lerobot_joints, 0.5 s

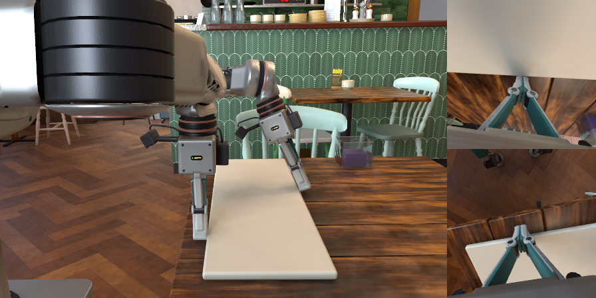R joints 108 17 -99 105 -120 97 -122, 507 -37 769, -1 0 -100, 0 100 0, 0. L joints 86 35 -70 92 87 -92 66, 734 184 774, 39 -15 -91, 27 96 -4, 0. Torso joints 166. Camera 551 -687 1089, 0 97 -26, 100 0 -2
{"right_j1.pos": 108.1, "right_j2.pos": 17.4, "right_j3.pos": -99.2, "right_j4.pos": 105.2, "right_j5.pos": -119.8, "right_j6.pos": 97.3, "right_j7.pos": -122.0, "right_grip.pos": 0, "left_j1.pos": 85.6, "left_j2.pos": 34.8, "left_j3.pos": -70.2, "left_j4.pos": 91.9, "left_j5.pos": 87.3, "left_j6.pos": -91.8, "left_j7.pos": 66.0, "left_grip.pos": 0, "t1.pos": 165.8}

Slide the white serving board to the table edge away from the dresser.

{"right_j1.pos": 111.5, "right_j2.pos": 17.9, "right_j3.pos": -97.2, "right_j4.pos": 107.5, "right_j5.pos": -117.5, "right_j6.pos": 99.9, "right_j7.pos": -121.6, "right_grip.pos": 28, "left_j1.pos": 89.0, "left_j2.pos": 34.1, "left_j3.pos": -69.6, "left_j4.pos": 90.5, "left_j5.pos": 91.6, "left_j6.pos": -95.3, "left_j7.pos": 66.4, "left_grip.pos": 28, "t1.pos": 165.8}
